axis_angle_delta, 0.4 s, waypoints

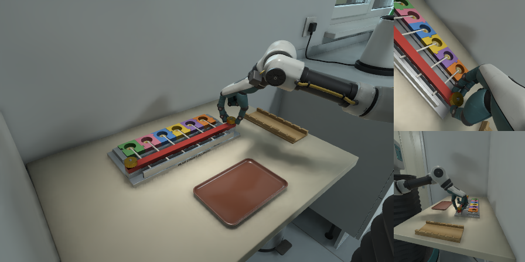R 472 -376 57, 0 1 -100, 98 -21 0, 21, tips 13 27 124, 25 63 126, 6 64 125, -10 40 60, -21 39 54. Base. Camera 340 285 425, 29 -80 -53, -93 -36 2

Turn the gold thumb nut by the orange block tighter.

position: 0.0 -0.1 0.0; rotation: -0.01 0.01 -1.00 51.9; gripper: 0.6; thumb: 0.4 1.6 -0.4; index: -0.3 -1.1 -0.4; middle: 0.0 -0.9 -0.3; ring: 0.0 0.2 -0.3; little: 0.0 0.2 -0.3
base: 0.0 0.0 0.0
